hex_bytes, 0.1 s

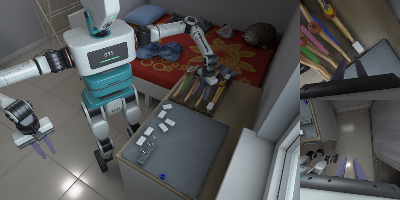R -434 743 449, 0 100 0, -77 0 -64, 26. L 313 877 920, 0 100 0, 43 0 -90, 33. Base. Camera 1772, -1 70 71, 100 2 0

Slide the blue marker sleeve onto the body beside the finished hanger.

800800800800800800CBC800800800800800800BD8800800749
